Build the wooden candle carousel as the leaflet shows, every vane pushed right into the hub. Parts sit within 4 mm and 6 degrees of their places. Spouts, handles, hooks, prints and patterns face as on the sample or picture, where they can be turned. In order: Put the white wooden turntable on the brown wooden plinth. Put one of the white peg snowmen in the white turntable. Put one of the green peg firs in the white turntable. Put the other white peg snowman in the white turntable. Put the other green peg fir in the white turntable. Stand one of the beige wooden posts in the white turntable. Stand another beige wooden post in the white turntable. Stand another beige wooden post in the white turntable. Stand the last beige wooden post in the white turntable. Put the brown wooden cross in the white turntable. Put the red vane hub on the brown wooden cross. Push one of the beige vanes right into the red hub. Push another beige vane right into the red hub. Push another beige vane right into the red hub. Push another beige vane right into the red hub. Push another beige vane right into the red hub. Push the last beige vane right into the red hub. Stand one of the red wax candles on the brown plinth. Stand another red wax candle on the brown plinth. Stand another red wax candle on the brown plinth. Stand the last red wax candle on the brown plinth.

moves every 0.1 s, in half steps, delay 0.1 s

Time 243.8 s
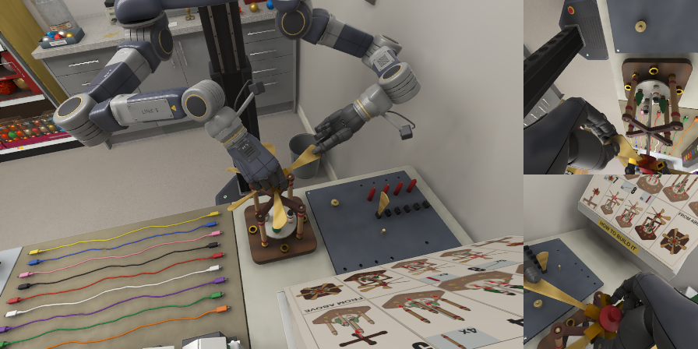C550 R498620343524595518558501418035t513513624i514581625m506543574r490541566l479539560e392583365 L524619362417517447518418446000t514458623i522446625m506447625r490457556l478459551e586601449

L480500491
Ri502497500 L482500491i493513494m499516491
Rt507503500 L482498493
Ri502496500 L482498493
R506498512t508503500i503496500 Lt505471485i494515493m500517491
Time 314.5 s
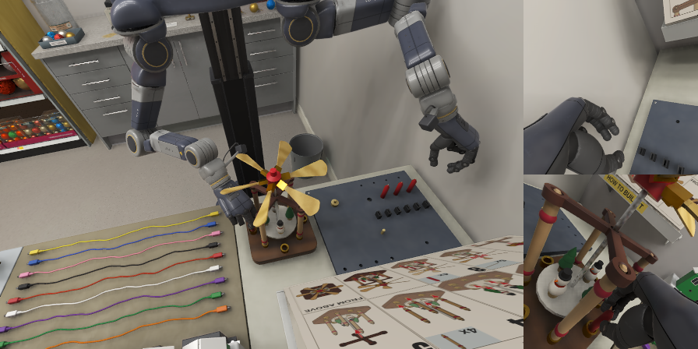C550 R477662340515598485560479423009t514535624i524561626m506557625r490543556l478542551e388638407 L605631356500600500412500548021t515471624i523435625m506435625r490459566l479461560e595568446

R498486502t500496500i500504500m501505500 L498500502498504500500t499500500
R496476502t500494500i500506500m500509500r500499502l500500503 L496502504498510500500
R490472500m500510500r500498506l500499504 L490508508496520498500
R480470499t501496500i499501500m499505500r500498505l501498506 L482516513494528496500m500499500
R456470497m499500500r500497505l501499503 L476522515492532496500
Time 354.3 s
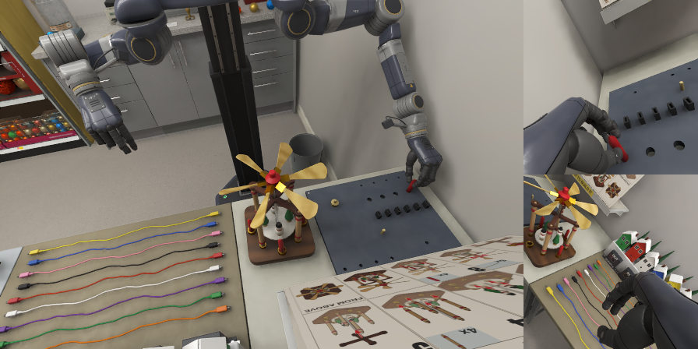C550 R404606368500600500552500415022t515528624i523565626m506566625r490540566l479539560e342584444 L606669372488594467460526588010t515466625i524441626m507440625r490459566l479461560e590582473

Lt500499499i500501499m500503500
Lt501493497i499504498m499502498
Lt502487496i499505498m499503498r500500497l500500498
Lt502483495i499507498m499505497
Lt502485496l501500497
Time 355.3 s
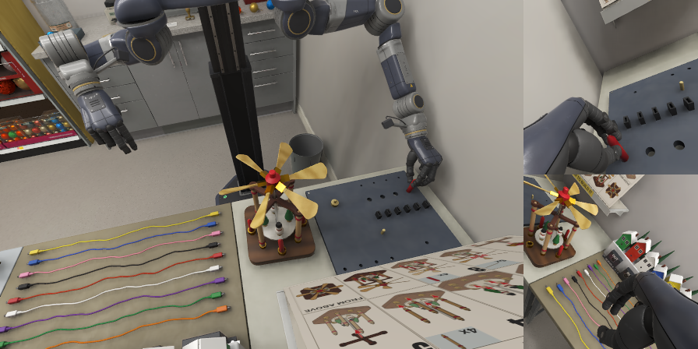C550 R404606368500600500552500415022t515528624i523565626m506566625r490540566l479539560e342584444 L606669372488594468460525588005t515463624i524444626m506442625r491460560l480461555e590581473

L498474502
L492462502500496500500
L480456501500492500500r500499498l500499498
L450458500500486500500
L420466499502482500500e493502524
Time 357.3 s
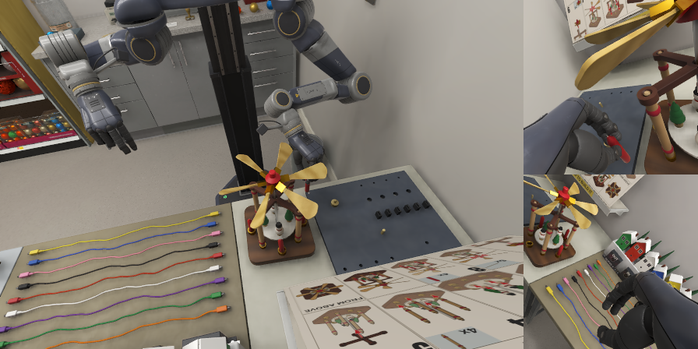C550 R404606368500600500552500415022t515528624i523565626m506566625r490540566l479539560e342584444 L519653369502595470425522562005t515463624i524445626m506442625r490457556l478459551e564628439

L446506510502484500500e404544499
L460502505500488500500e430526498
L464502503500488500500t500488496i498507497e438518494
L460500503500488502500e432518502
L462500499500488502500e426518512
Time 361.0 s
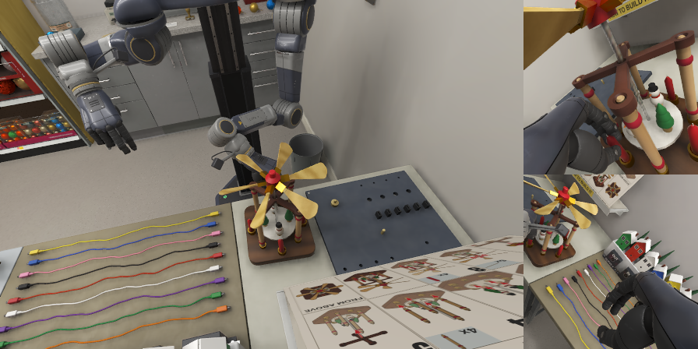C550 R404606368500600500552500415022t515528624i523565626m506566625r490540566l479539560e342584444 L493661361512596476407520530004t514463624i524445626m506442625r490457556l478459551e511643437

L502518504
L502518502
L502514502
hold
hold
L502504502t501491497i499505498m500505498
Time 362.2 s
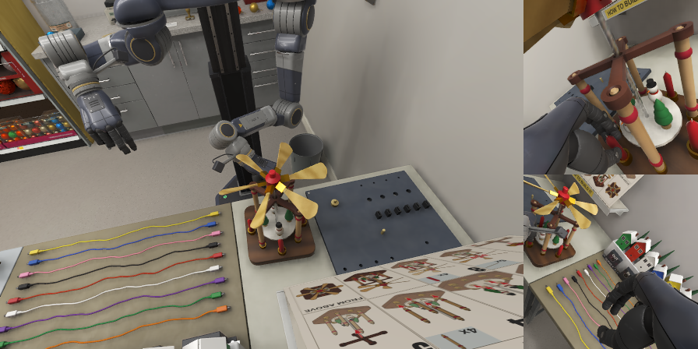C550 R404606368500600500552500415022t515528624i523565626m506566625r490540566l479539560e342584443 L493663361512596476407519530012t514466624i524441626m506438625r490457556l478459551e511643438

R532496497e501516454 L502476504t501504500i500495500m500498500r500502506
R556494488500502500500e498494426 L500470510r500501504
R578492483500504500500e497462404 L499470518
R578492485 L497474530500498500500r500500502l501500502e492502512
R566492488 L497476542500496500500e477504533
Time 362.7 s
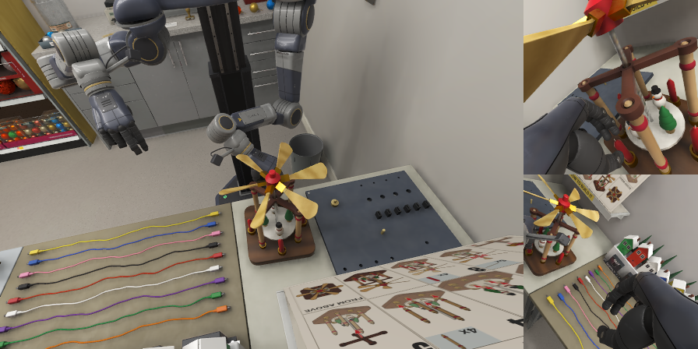C550 R417605365500600500551500414022t515528624i523565626m506566625r490540566l479539560e341579423 L493657364512596476406519530021t515471624i524435626m506435625r490460562l478461556e510643438

R558494490498502500500 L495478546500496500500r500500502e464504547
R556496490 L497478546498496498500r500500502l500500502e462502551
R556498490500502500500 L505476546500494498500r500500502e462498551
R558498488 L511474546500492500500r500500502l500500502e462496549
R560498488500502500500 L511474546500492500500e464492547
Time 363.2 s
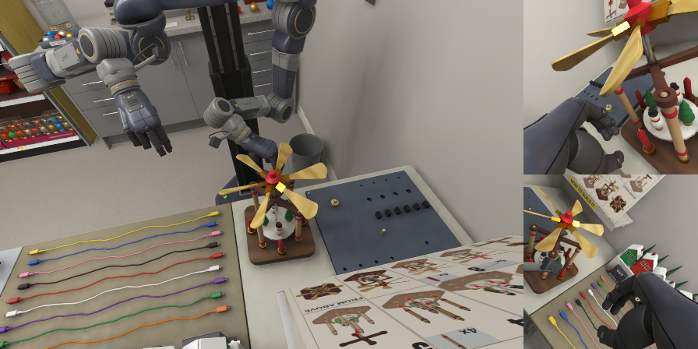C550 R431604362500600500549500413022t515528624i523565626m506566625r490540566l479539560e345572407 L493651374514596476405520526021t515471624i524435626m506435625r490460564l479461559e502643449

R570502486 L527474539500494500500e483496539
R587506481500504500500 L553476526e513502522
R599514475 L580482511502502500500
R601526471 L600492497500508500500
R593540473498502500500 L604502487500512500500
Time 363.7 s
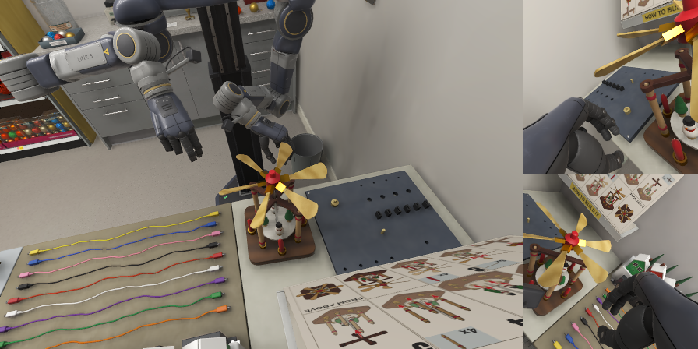C550 R452606356500600501547501412022t515528624i523565626m506566625r490540566l479539560e362564382 L504644382514596477405519523021t515471624i524435626m506435625r490460566l479461560e503644457

R581548479 L595510483500510498500
R564544490498502500500e567516458 L574514488500506498500
R544532507498504500500e549510470 L548514492
R527520515e533506483 L524512497e518500505
R517514517500502498500e522504491 L508506500
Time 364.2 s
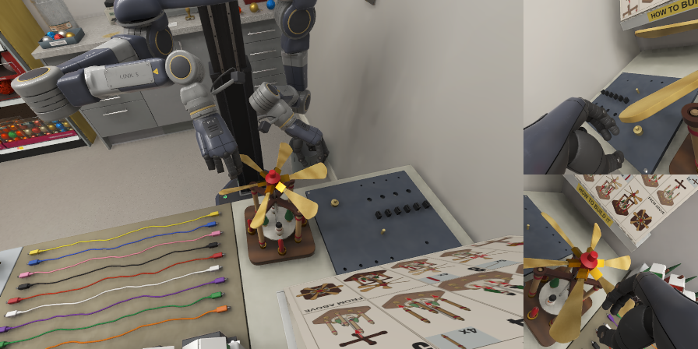C550 R472617351499600500545500411022t515528624i523565626m506566625r490540566l479539560e381567367 L526647378513596476407520530021t515471624i524435626m506435625r490460566l479461560e522644460

R510506514e512504494 Le494506498
hold
hold
hold
hold
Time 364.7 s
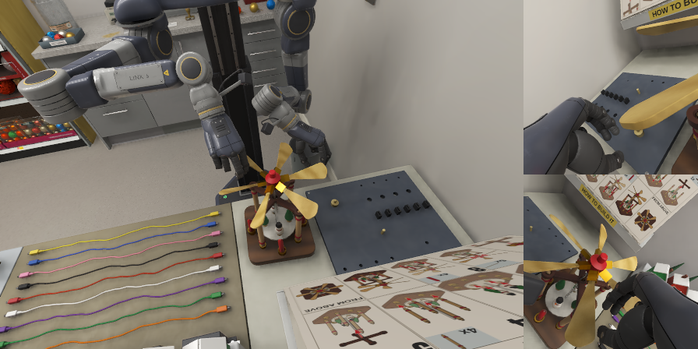C550 R475619353500600500544500410022t515528624i523565626m506566625r490540566l479539560e384568366 L527648378513596476407520530021t515471624i524435626m506435625r490460566l479461560e523645460

hold
hold
L498500502
R502500504
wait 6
R502498504
hold
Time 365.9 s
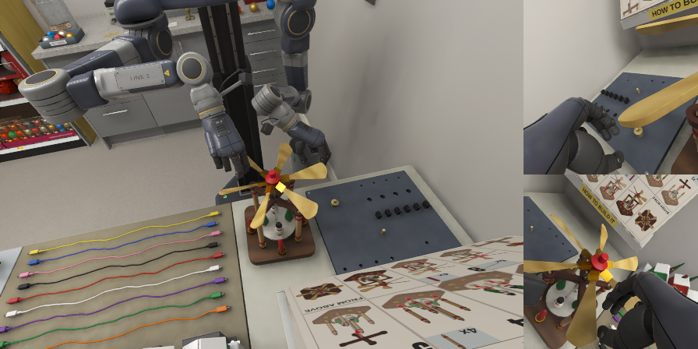C550 R475619354500600500544500410022t515528624i523565626m506566625r490540566l479539560e385568366 L527648378513596476407520530021t515471624i524435626m506435625r490460566l479461560e523645460

R502498504
R502500504
R502500504
R502500506
R504498506
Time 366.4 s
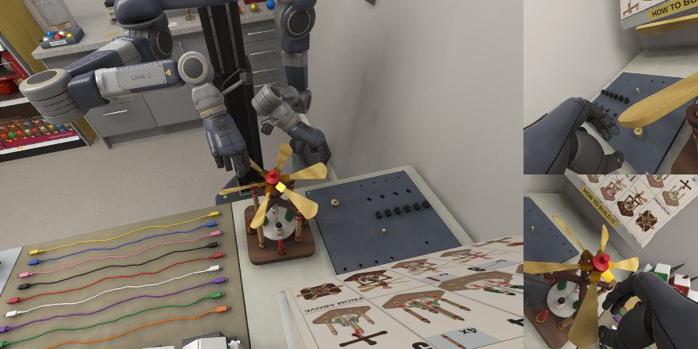C550 R476619354500600500544500410022t515528624i523565626m506566625r490540566l479539560e386568366 L527648378513596476407520530021t515471624i524435626m506435625r490460566l479461560e523645460

hold
R502498504
hold
R502500504
hold
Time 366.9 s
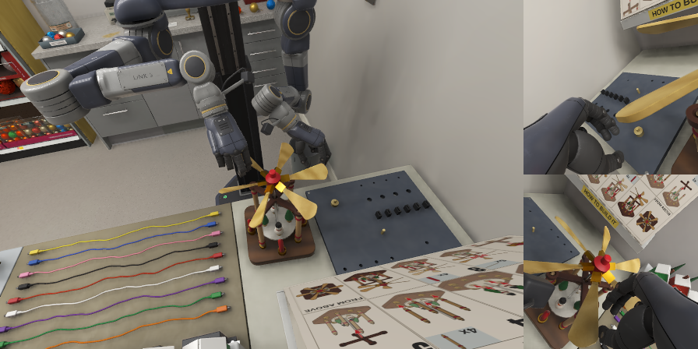C550 R476619355500600500544500410022t515528624i523565626m506566625r490540566l479539560e386568365 L527648378513596476407520530021t515471624i524435626m506435625r490460566l479461560e523645460

hold
hold
R502498504
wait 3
R502500504
hold
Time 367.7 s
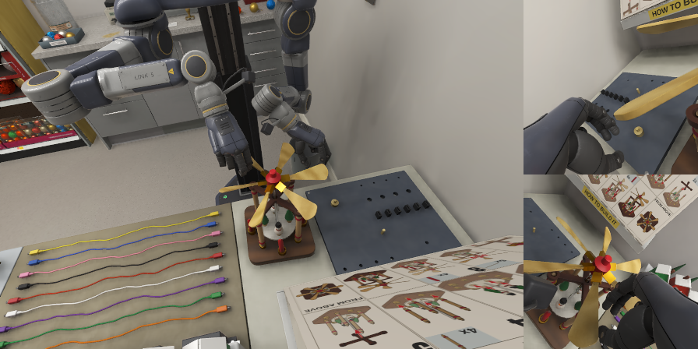C550 R477619355500600500544500410022t515528624i523565626m506566625r490540566l479539560e387568365 L527648378513596476407520530021t515471624i524435626m506435625r490460566l479461560e523645460

R502498504
hold
hold
hold
R494500498
R488498492
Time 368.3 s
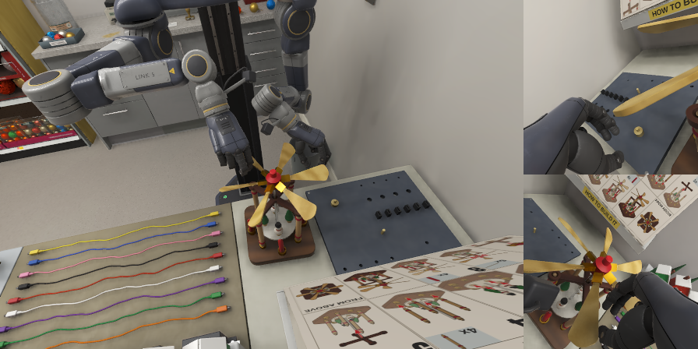C550 R477619355500600500544500410022t515528624i523565626m506566625r490540566l479539560e387568365 L527648378513596476407520530021t515471624i524435626m506435625r490460566l479461560e523645460

R480492491
R472484487
R464474487
R458466487e457480525
R458464487 Le496500500
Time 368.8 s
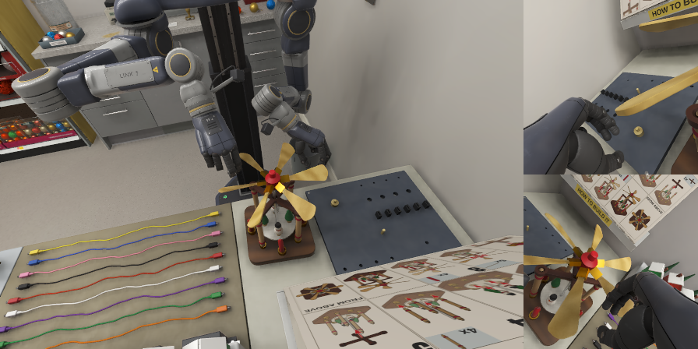C550 R468614351500600500544500410022t515528624i523565626m506566625r490540566l479539560e378566370 L527648378513596476407520530021t515471624i524435626m506435625r490460566l479461560e522645459

R460464489
R470472491
R480484495
R492490498
hold
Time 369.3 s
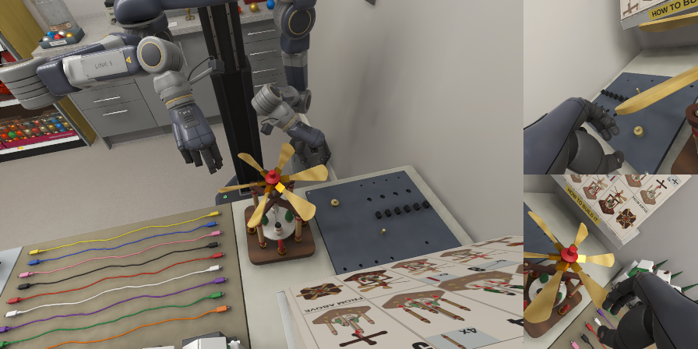C550 R461607349500600500544500410022t515528624i523565626m506566625r490540566l479539560e370563375 L527648378513596476407520530021t515471624i524435626m506435625r490460566l479461560e522645460

hold
hold
R488496504t500496500i500504500m500504500 L506492506t500504500i500496499m500496500
R474492507t500488500i500512500m500511500 L514484510t500512500i500488499m500488500
R458486511t500489500 L525476515i500489500
R448480514 L533468521
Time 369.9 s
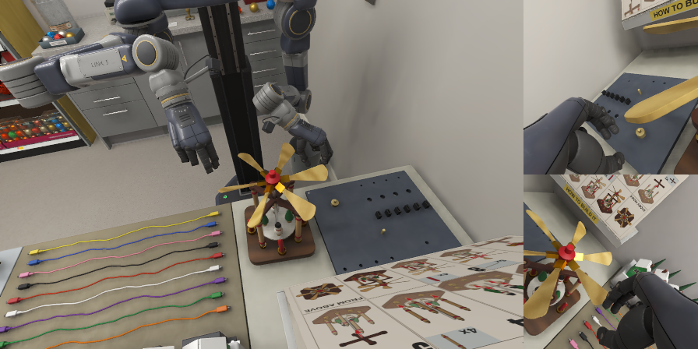C550 R458606350500600500544500410036t515522624i523572626m506572625r490540566l479539560e366564378 L529646379513596476407520530035t515478624i524428625m506428625r490460566l479461560e523645460

R442480516 L537464523
R444480514 L537464521
R456484511 L529472517
R470488509e475496531 L518482511
R484494505e489496516 L510490508
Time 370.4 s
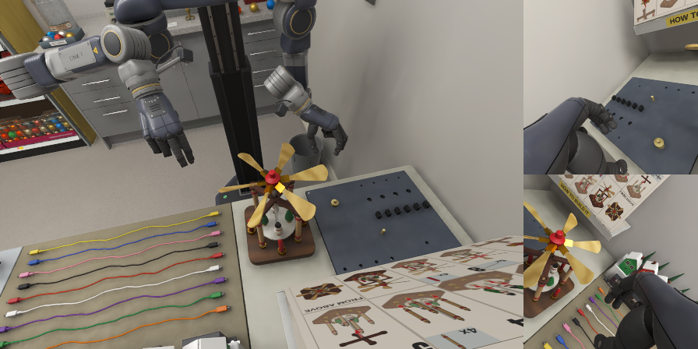C550 R444602353500600500544500410045t515517624i523577626m506577625r490540566l479539560e355565390 L537637383513596476407520530045t515483624i524423626m506423625r490460566l479461560e523645461

R496498502 L504496504
hold
hold
hold
hold
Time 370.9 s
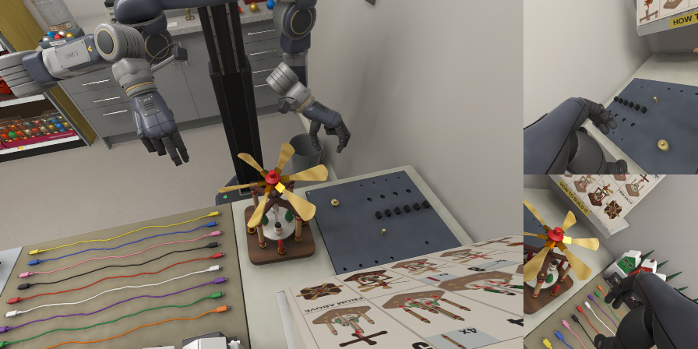C550 R443601353500600500544500410045t515517624i523577626m506577625r490540566l479539560e354565390 L538637384513596476407520530045t515483624i524423626m506423625r490460566l479461560e523645461

hold
hold
hold
hold
hold
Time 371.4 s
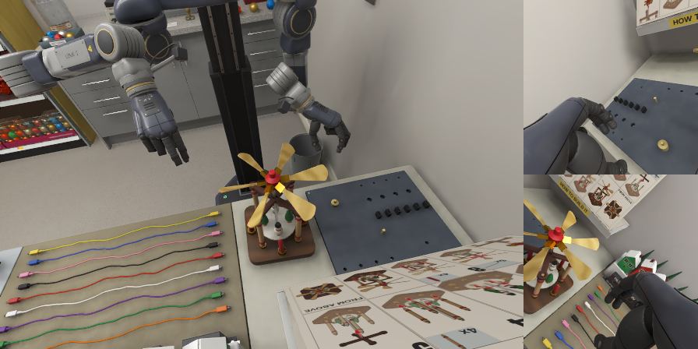C550 R443601353500600500544500410045t515517624i523577626m506577625r490540566l479539560e354565390 L538637384513596476407520530045t515483624i524423626m506423625r490460566l479461560e523645461

hold
hold
hold
hold
hold
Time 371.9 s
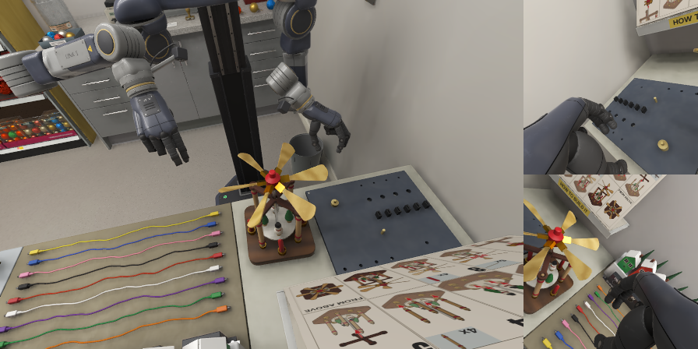C550 R443601353500600500544500410045t515517624i523577626m506577625r490540566l479539560e354565390 L538637384513596476407520530045t515483624i524423626m506423625r490460566l479461560e523645461

done
